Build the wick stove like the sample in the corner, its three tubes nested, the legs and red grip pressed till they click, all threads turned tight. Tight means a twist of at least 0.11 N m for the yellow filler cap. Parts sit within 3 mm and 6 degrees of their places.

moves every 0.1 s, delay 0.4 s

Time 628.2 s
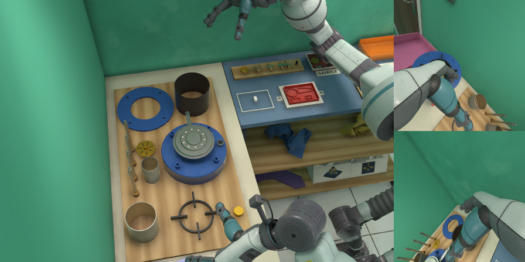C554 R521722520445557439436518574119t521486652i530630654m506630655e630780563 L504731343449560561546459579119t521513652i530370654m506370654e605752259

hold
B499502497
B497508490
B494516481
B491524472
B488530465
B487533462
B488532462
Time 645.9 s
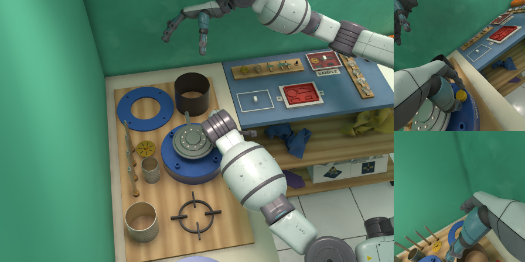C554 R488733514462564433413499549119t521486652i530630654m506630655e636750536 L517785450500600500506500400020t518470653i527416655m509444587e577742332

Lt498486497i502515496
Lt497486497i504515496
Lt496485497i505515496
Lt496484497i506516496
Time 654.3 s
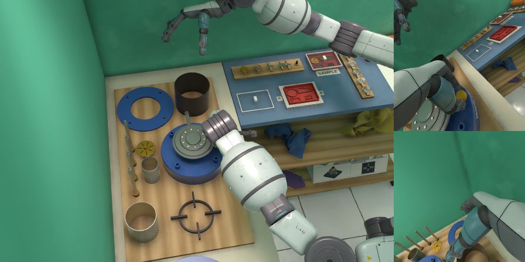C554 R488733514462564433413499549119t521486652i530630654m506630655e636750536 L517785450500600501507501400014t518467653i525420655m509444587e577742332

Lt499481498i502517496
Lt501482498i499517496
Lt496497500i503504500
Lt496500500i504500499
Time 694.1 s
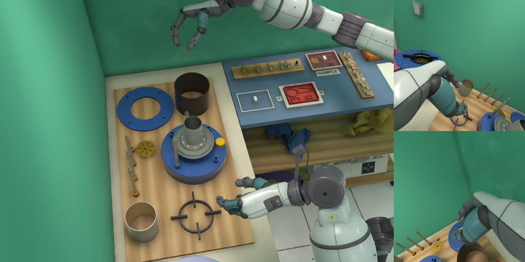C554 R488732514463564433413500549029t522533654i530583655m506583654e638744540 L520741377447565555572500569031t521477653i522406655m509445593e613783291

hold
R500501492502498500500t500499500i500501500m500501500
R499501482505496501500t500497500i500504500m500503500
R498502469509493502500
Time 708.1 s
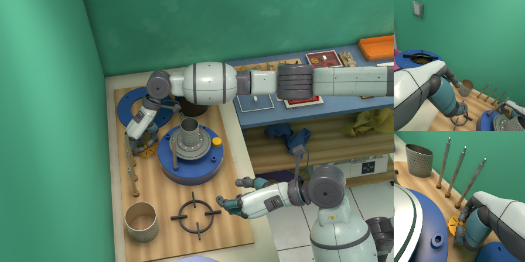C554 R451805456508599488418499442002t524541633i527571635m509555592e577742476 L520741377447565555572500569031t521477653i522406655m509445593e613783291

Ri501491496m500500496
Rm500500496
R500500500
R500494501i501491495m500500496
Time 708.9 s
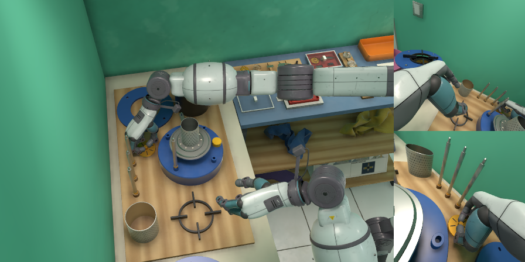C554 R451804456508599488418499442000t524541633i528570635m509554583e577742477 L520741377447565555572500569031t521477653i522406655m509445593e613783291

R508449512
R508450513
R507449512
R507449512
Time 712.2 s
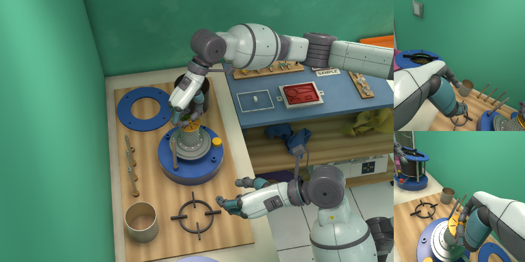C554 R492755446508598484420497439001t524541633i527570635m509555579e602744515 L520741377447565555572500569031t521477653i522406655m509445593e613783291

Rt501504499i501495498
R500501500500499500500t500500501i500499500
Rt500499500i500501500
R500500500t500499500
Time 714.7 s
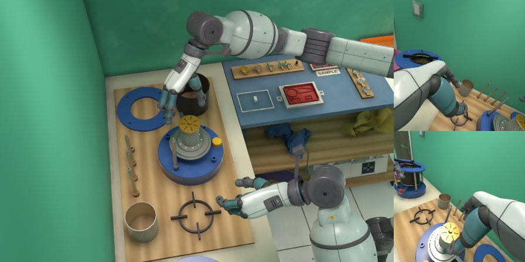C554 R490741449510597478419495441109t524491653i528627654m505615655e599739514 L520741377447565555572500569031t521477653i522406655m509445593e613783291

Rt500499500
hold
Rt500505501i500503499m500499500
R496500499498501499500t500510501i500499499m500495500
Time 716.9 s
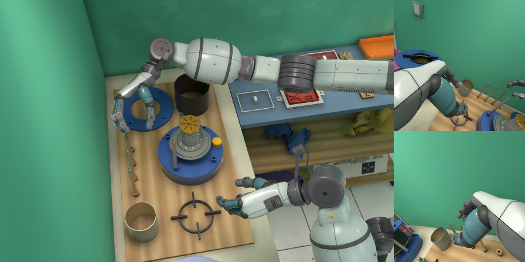C554 R450753439515546413402494479043t522527653i529590655m506590654e579741481 L520741377447565555572500569031t521477653i522406655m509445593e613783291

R493519496492504496500t500502500
R496509497496503498500t500497501i500501501
hold
Rt500499500
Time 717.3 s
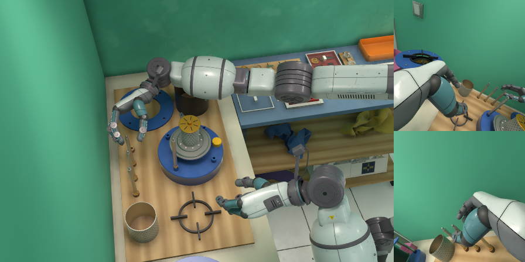C554 R444764437510526404401499489035t522531653i529586654m506587654e574738471 L520741377447565555572500569031t521477653i522406655m509445593e613783291

hold
R500501500
hold
R500501499t500502500i500496500m500498500
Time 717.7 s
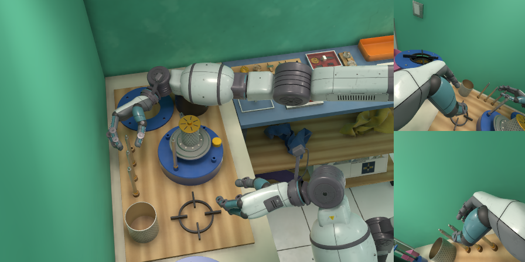C554 R443765437509524403400500491038t522529654i529587655m506587654e573737469 L520741377447565555572500569031t521477653i522406655m509445593e613783291

R499502495t500505500i500493500m500495500
R499503490
R499504486t500504500i500493499m500495500
R501505485t500504500i500493499m500495500
R501503487m500495500
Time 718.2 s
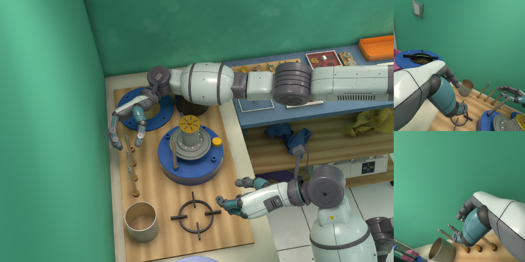C554 R443766437509524403400500491035t522530653i529585655m506586654e573736468 L520741377447565555572500569031t521477653i522406655m509445593e613783291

R501504490t500504500i500496500m500495500
R500501493t499504500i500496500m500495500
R501501495t499504500m500495500
Rt500505500i500496500m500495500
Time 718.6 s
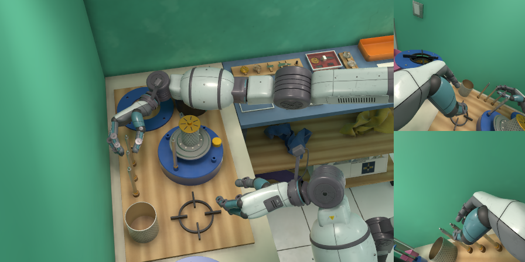C554 R443768430509525404400500491020t522536653i529575654m506579654e575743467 L520741377447565555572500569031t521477653i522406655m509445593e613783291

R500501500t500505500i500496500m500495500
Rt500505500i500496500m500495500
Rt500499500i500501500m500498500
Rt501507498i500496499m500499499
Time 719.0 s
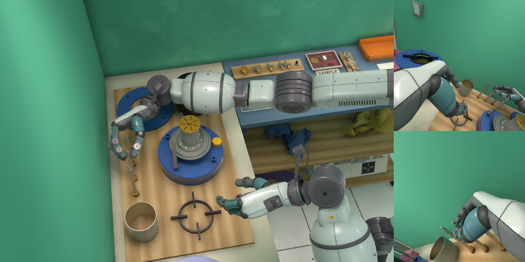C554 R444768428509525403400500491012t521540653i529572654m506574655e576745467 L520741377447565555572500569031t521477653i522406655m509445593e613783291

Rt502515495i500492497m500497498
Rt502522493i500487495m501494497
hold
Ri500487495m501493497
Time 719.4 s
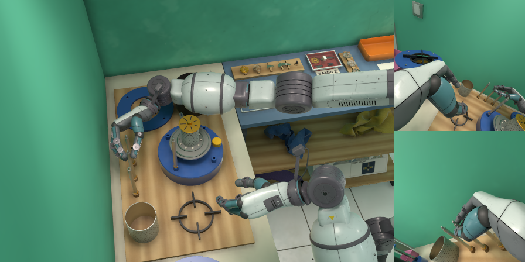C554 R443768428509524403400500491009t521541654i529571655m506571655e575745467 L520741377447565555572500569031t521477653i522406655m509445593e613783291

hold
R500499500i499487495
R500494500
R501488501
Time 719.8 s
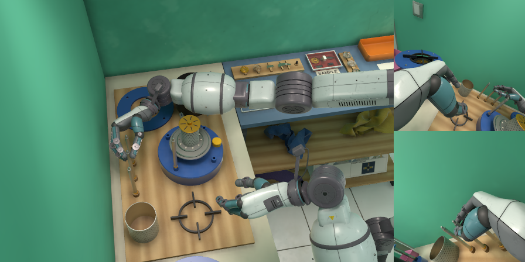C554 R443768428509524403400500491006t521544653i530569654m506571655e575745467 L520741377447565555572500569031t521477653i522406655m509445593e613783291

R503478504500501500500e511513516
R507470509500503500500e519522526
R514463514500506500500e527529536
R518459519499508501500e530527540
R521458521499509501500
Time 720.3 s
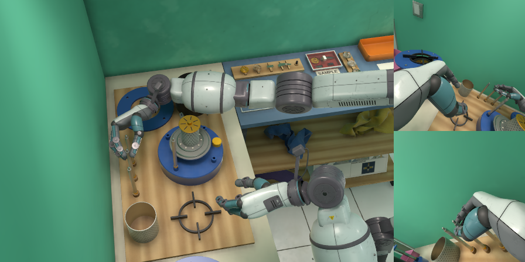C554 R444765428509525403400500491006t521544653i530569654m506571655e577747470 L520741377447565555572500569031t521477653i522406655m509445593e613783291

R523462522499509500500
R527473527499509500500
R530486533499508500500
R533499538499508500500
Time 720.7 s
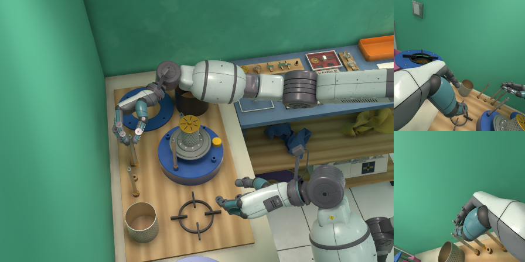C554 R450747436498525403400500502006t521544653i530569654m506571655e590758486 L520741377447565555572500569031t521477653i522406655m509445593e613783291

R533507538499508500500
R531515533499507500500
R525516526499506500500
R514515516
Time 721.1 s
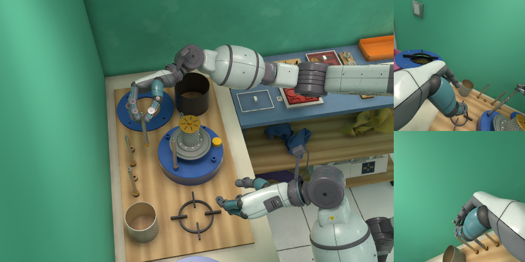C554 R463740449485525404401500516006t521544653i530569654m506571655e605764503 L520741377447565555572500569031t521477653i522406655m509445593e613783291

R505511506500501500500e509503505
R500506501e503501502
Re501500501
R500500500
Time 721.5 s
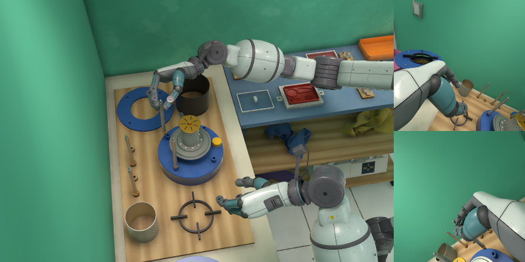C554 R473745460476525406403500525006t521544653i530569654m506571655e620769513 L520741377447565555572500569031t521477653i522406655m509445593e613783291

hold
hold
R500502499501500500500
R500504499502500500500
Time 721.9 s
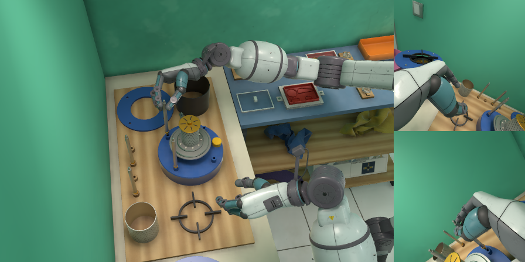C554 R473747460476525406403500525006t521544653i530569654m506571655e621770513 L520741377447565555572500569031t521477653i522406655m509445593e613783291

R501504499
R501503500
R500503500t503519493m500492496
R500503500
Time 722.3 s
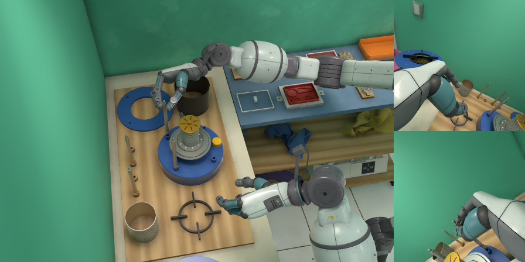C554 R473748460476526407403500525006t521544653i530569654m506571655e621770513 L520741377447565555572500569031t521477653i522406655m509445593e613783291

R500503499
R500503500
R500504500
R500504500
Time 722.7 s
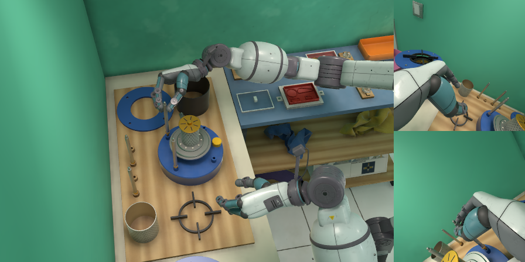C554 R473750460476526407403500525005t522544653i530569654m506570654e621770513 L520741377447565555572500569031t521477653i522406655m509445593e613783291

R500504500500500499500
R499500500
hold
hold
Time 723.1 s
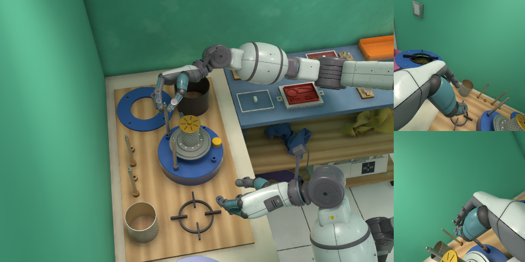C554 R473750460476526407403499525005t522544653i530569654m506570654e621770513 L520741377447565555572500569031t521477653i522406655m509445593e613783291

hold
hold
hold
R500500500500500501500
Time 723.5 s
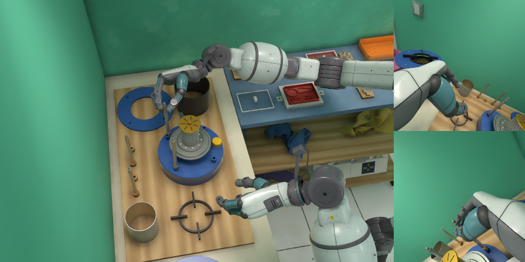C554 R473750460476526407403500525005t522544653i530569654m506570654e621770513 L520741377447565555572500569031t521477653i522406655m509445593e613783291

R500498500500500502500
hold
R500500500
R500502500
R500503500
R500504500
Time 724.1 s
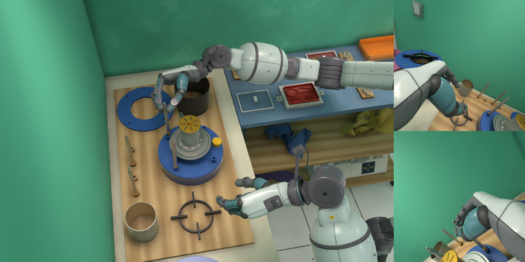C554 R473749460476526407403498525005t522544653i530569654m506570654e621771513 L520741377447565555572500569031t521477653i522406655m509445593e613783291

R500505500
R500505500500500500500
R500500500
hold
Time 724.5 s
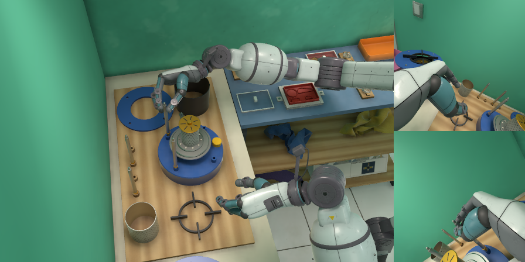C554 R473750460475526407403498525005t522544653i530569654m506570654e621771513 L520741377447565555572500569031t521477653i522406655m509445593e613783291

hold
hold
hold
Rt501519494m500493497
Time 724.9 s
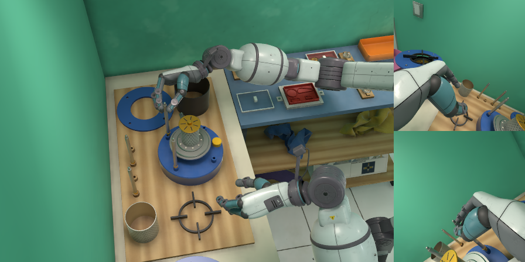C554 R473750460475526407403498525005t522544653i530569654m506570654e622771513 L520741377447565555572500569031t521477653i522406655m509445593e613783291

R499500500500500501500
R499498499
R500498499499500502500
R500500500
R500503500
R500503500
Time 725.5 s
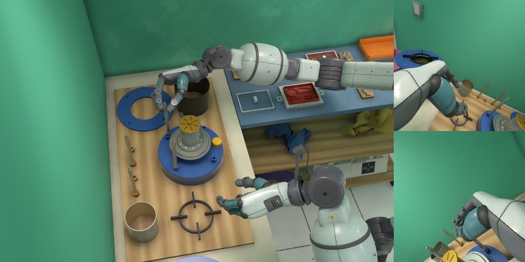C554 R473750460475526407403497525005t522544653i530569654m506570654e621771512 L520741377447565555572500569031t521477653i522406655m509445593e613783291

R500504499
R500505499
hold
R499500500
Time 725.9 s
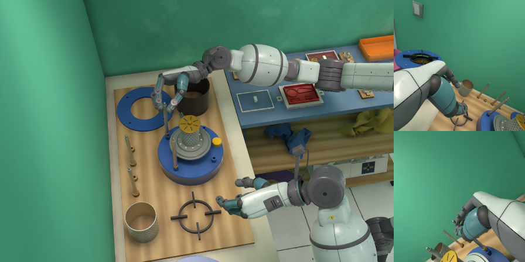C554 R473750460475525406403496525005t522544653i530569654m505570654e622772511 L520741377447565555572500569031t521477653i522406655m509445593e613783291

hold
hold
hold
hold
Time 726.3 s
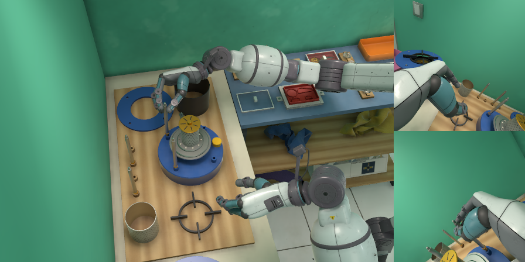C554 R473750460475524406403496525005t522544653i530569654m505570654e622772511 L521741377447565555572500569031t521477653i522406655m509445593e613783291

R500501500
R500500500
R500498500501500499500
R501498500
R501499500
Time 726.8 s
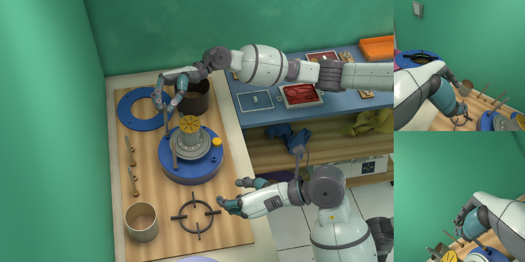C554 R473750460475525406403496525005t522544653i530569654m505570654e622772511 L520741377447565555572500569031t521477653i522406655m509445593e613783291

R500502500
R500503500
R500504500
R500504500
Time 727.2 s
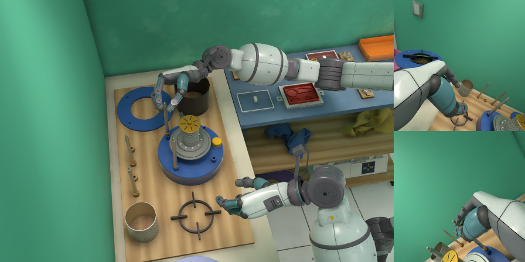C554 R473749460475526407403497525005t522544653i530569654m505570654e622772512 L520741377447565555572500569031t521477653i522406655m509445593e613783291

hold
R500501500
hold
hold
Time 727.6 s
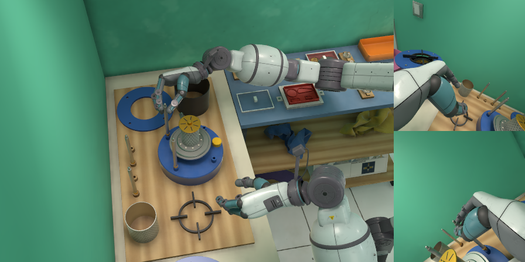C554 R473751460475526407403497525005t522544653i530569654m505570654e622772512 L520741377447565555572500569031t521477653i522406655m509445593e613783291

hold
R500503500t501523492i500484494m501492497
R500506500t503533486i499477490m501489495
R500507500t503534485i499476489m501488494
R500507500t504535485i500475489m501487494
R500510500i503475489
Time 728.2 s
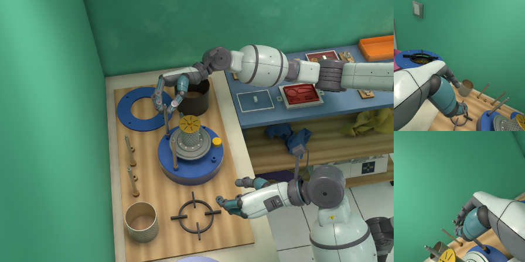C554 R473752460475526407403497525005t522544653i530569655m506570654e622772512 L520741377447565555572500569031t521477653i522406655m509445593e613783291

R500512500
R499512499
hold
Rt504536484i501477489m500488494
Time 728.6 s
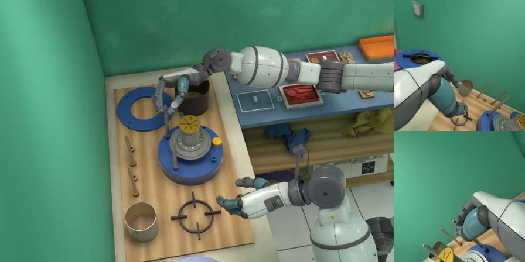C554 R474753460475525407403496525004t522544653i528569654m506569654e622773511 L521741377447565555572500569031t521477653i522406655m509445593e613783291

hold
hold
R499509500
R499509500
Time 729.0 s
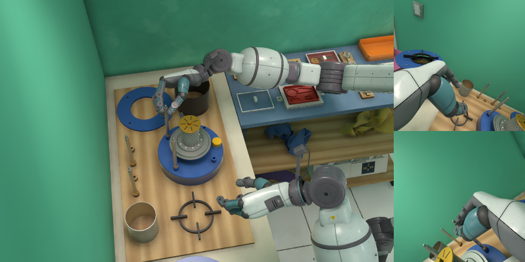C554 R474754460475525407403496525004t525544653i534568655m506569654e623774510 L521741377447565555572500569031t521477653i522406655m509445593e613783291

hold
Rt497537484i489477489
hold
hold
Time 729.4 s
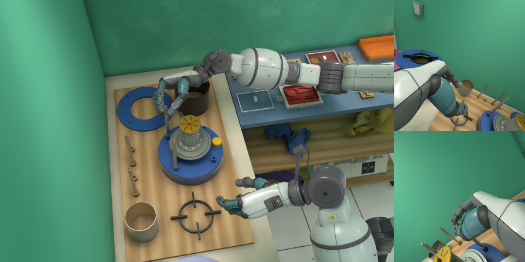C554 R474755460475525407403496525004t528544653i539567654m506569653e623774510 L521741377447565555572500569031t521477653i522406655m509445593e613783291

R499512499t499537483i494474487
R499513499m501487494
R499513499t500537482i496475488
hold
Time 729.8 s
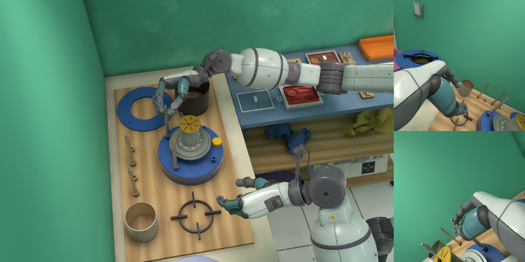C554 R473754460475525407403496525004t527545653i534569655m506569654e623774510 L521741377447565555572500569031t521477653i522406655m509445593e613783291

hold
R499506499
R499500499
R499500500
R500500500
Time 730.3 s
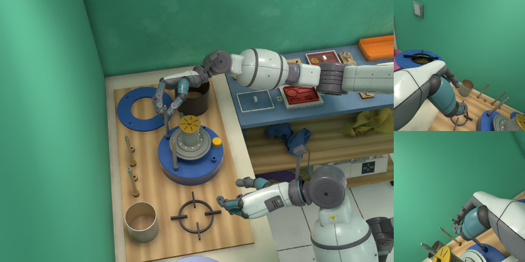C554 R473755460474525407403495525003t528546653i530570655m506570654e623775510 L521741376447565555572500569031t521477653i522406655m509445593e613783291

hold
hold
R500499500
hold
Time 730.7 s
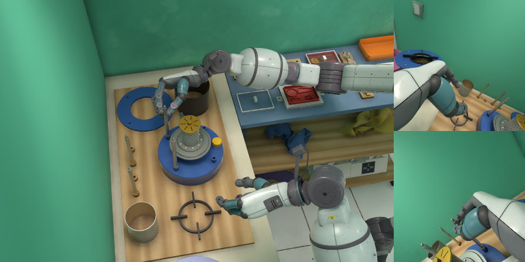C554 R473755460475526407403496525004t527546653i530570655m505570654e623774511 L520741377447565555572500569031t521477653i522406655m509445593e613783291

R500499500499500499500
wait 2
Rt500528489i499480492m501490496
R500499500500499500500t500510497i500493498m500496499
Rt500499500i500501500m500501500
R500499500499499500500
R500499500499499500500t500500499
R501500501i500501500m500501500
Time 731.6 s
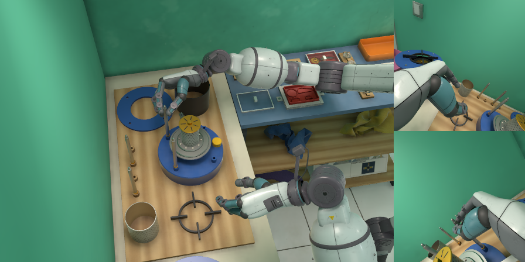C554 R473754460475526407403497525005t526545653i531570655m505570654e622774511 L520741377447565555572500569031t521477653i522406655m509445593e613783291

R502498506t501498500i500503500m500503500
R504495513500500499500t499494500i500508499m500507500
R505486520501501499500t497489500i499512499m500510500
R506477521502502499500t496489500i499512499m500511500
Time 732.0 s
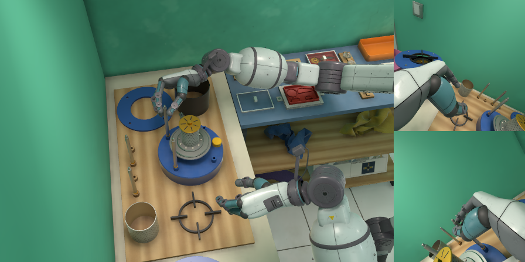C554 R473754460477525406403497523009t526543653i530572655m505572654e622774510 L520741377447565555572500569031t521477653i522406655m509445593e613783291

R503469509504502499500t497489500i500510500m500511500
R499468492505502498500t498490500i500509500m501511500
R495477472506502497500t499489500i500510500m501511500
R492488457507502497500t499489500i500511500m500511500e484486498
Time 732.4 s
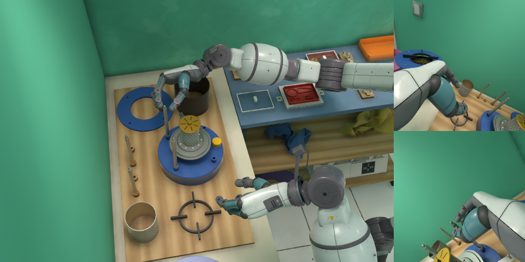C554 R475748467475527407403497525029t524533653i530583654m505582654e624770515 L520741377447565555572500569031t521477653i522406655m509445593e613783291

R490495449507502498500t499488500i500511500m500511500e480491491
R489498448507502498500t500488500i500511500m500511500
R489500446507502497500t500488500i500511500m500511500
R489498446506502497500t500488500i500511500m500511500
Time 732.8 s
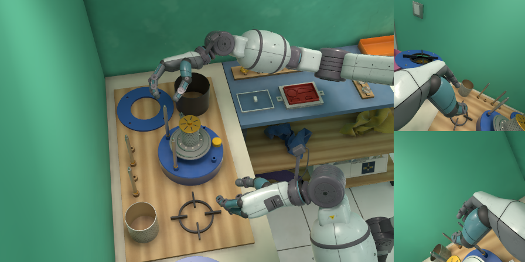C554 R474739460474534410404499527050t522523653i530594654m506594654e619763517 L520741377447565555572500569031t521477653i522406655m509445593e613783291

R490498446506502498500t500489500i500511500m500512500
R490499447507502498500t500489500i500511500m500512500
R489499447507503497500t500489500i500511500m500511500
R489499446507503497500t500489499i500510500m500511500e472494466
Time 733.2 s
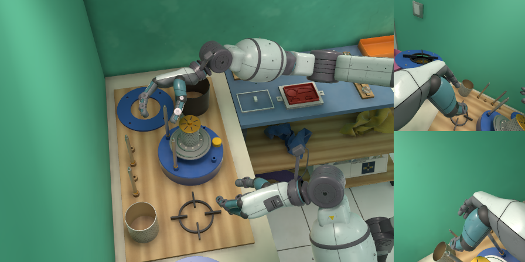C554 R469739438473544414405500530079t521508653i530607654m506608654e608761509 L520741377447565555572500569031t521477653i522406655m509445593e613783291

R489499446507502498500e473492465
R489499447507502498500i500504500e473491463
R490500448507502497500t500498500e475491461
R491504451507502497500e478492462
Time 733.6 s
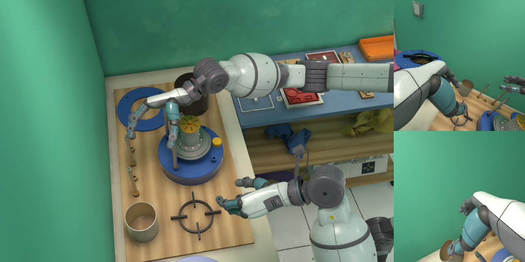C554 R464739412472554421406501534111t521492653i530624654m506624655e596760495 L520741377447565555572500569031t521477653i522406655m509445593e613783291

R493515462507502498500e486497470
R496530476507503498500e494504480
R498542490506503498500e501510489
R499549497506502497500e506514494
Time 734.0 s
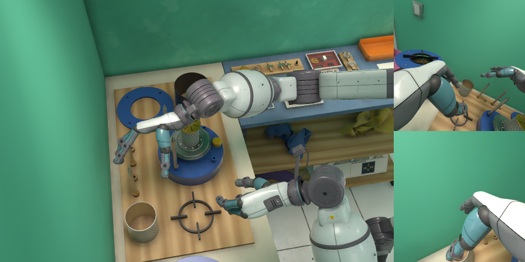C554 R459739391473563427407501536119t521488652i530627655m506628654e585756479 L520741377447565555572500569031t521477653i522406655m509445593e613782291

R500552499506502497500e507514495
R500549499506502498500
R500539499505501499500
R500527499504501499500
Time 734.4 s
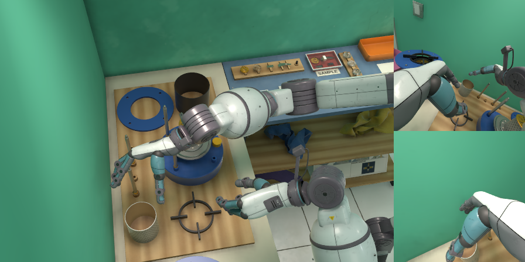C554 R457756385473570434408501539118t521488652i530626655m506628654e585759473 L520741377447565555572500569031t521477653i522406655m509445593e613783291

R500513501
hold
hold
hold
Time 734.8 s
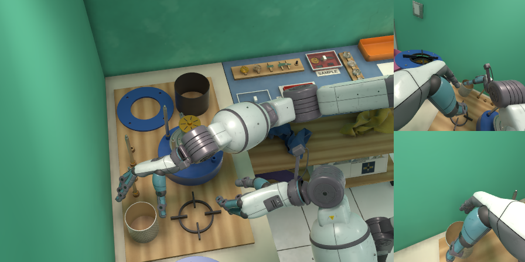C554 R457773384474576440409501541118t521488652i530626655m506628654e587764471 L520741377447565555572500569031t521477653i522406655m509445593e613783291

R499506497t500501500i500501500m500498500
R498512495t500502501i500498500m500499500
R498517494t500511503i500494502m500495501
R497517494t500503501i500501500m500499500
